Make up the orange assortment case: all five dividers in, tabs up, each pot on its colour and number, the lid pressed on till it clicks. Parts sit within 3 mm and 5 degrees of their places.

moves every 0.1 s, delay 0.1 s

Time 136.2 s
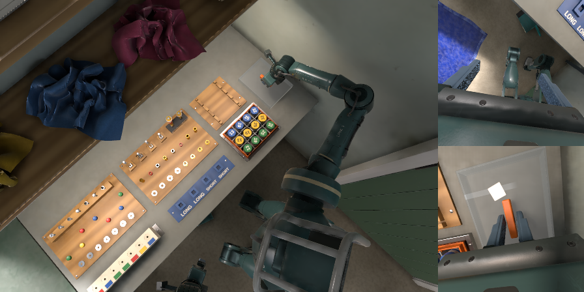C576 R552800400482597519570499571014e613717342 L478754200501600500539500592110e468712127

R500500500
R500499500
R500492500e504502498
R500481500
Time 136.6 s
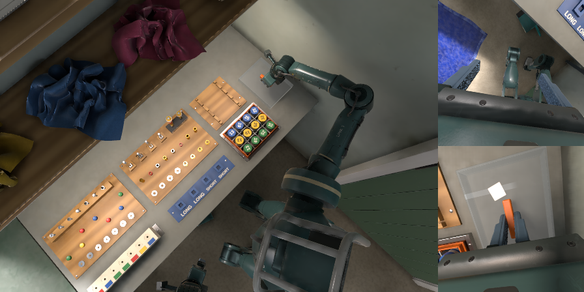C576 R552799400482597519570499571013e614717342 L478754200501600500539500592110e468712127

R499467499
R498460495500497500500
R494469483500487500500
R489485469500476500500
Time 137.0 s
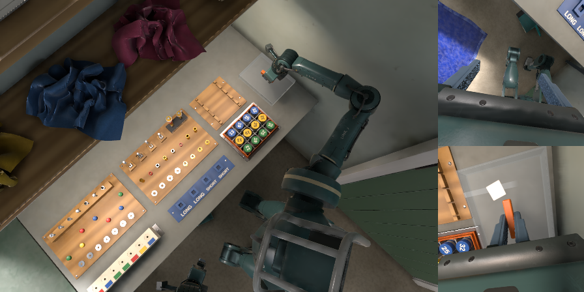C576 R551785397480596518564499577013e617714338 L478754200501600500539500592110e468712127

R486497459500469500500
R485500456500466500500
R484501455499465500500
R485501455499465500500
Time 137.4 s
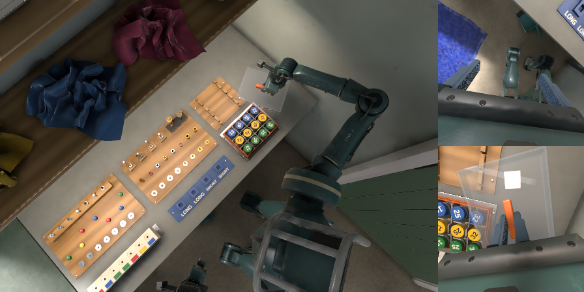C576 R545784379475597507522499598013e621712336 L478754200501600500539500592110e468712127

R485502454499465500500
R486501455500465500500e501506501
R486501454500465500500
R486501455500465500500
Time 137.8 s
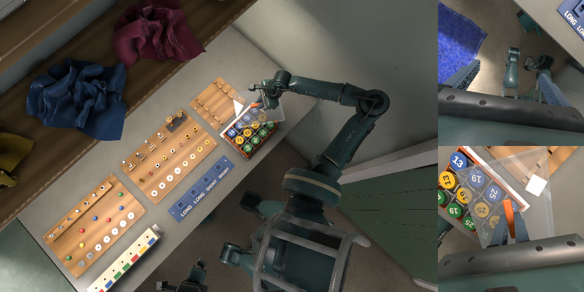C576 R539785359475597493470499595013e621714336 L478754200501600500539500592110e468712127

R487501457499467500500
R488501461499470500500
R491501471500478500500
R495500482500486500500
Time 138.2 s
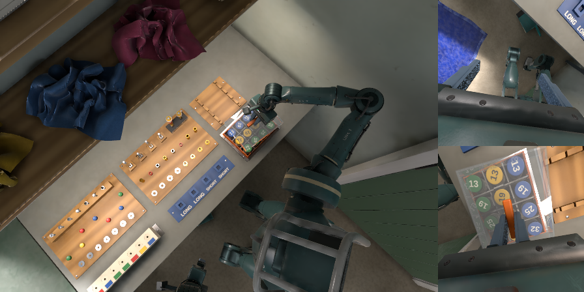C576 R534785343480597484433499574013e618716339 L478754200501600500539500592110e468712127

R498500492
R500500498500498500500
R500500500
hold
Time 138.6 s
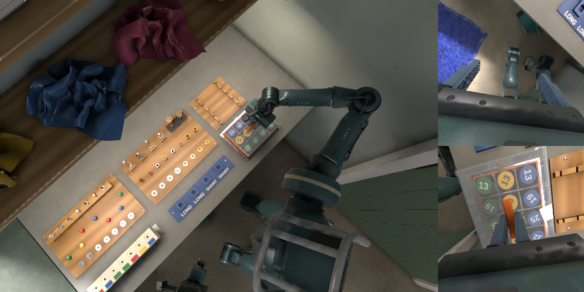C576 R533786341481597482429499570013e617717339 L478754200501600500539500592110e468712127

hold
R500502500
R499504500
R499505500
R500506501
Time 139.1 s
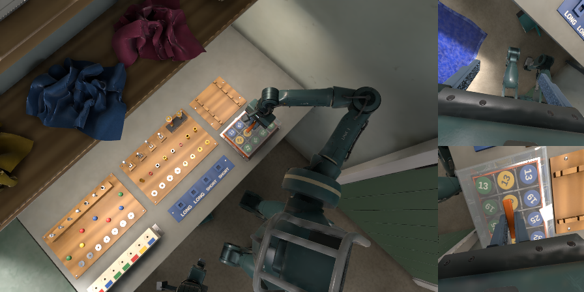C576 R533787341481597482429499570013e616717340 L478754200501600500539500592110e468712127

R500506501
R500505500
R500505500
R500506500
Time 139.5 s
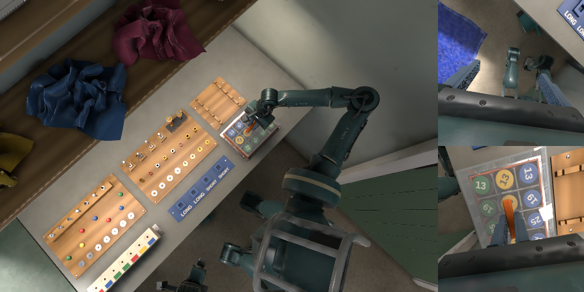C576 R533789341481597482429499570013e616717340 L478754200501600500539500592110e468712127

R500506500
R500505500
R501505500
R500505500
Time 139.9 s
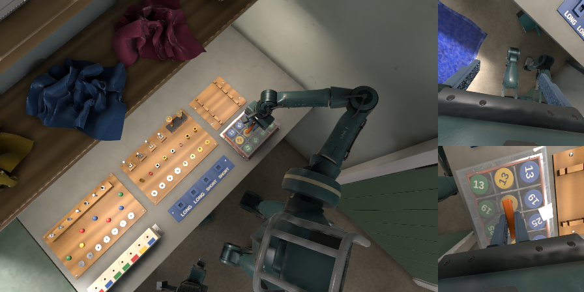C576 R533792341481597482429499570013e615717341 L478754200501600500539500592110e468712127

R500505500
R500506500
R500507500
R500509500
